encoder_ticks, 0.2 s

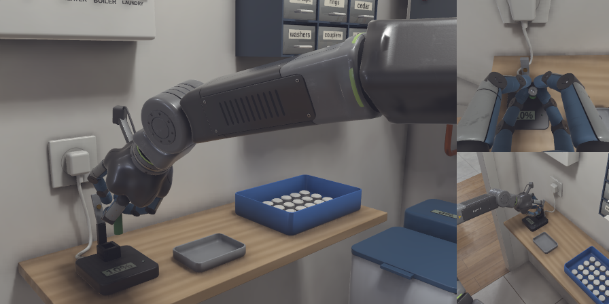R joints 122 -51 98 101 36 28 156, 632 -127 994, 54 -55 -64, -82 -17 -55, 15, tips 0 -15 145, 13 0 144, 2 17 145, -17 -2 145. Camera 396 546 1229, 8 -97 -22, -100 -8 0
3437,1472,3165,3199,2455,2364,3820,15,0,-15,145,13,0,144,2,17,145,-17,-2,145

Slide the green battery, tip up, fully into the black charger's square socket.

3474,1449,3193,3161,2467,2365,3828,11,0,-15,144,13,0,143,0,13,143,-13,0,143
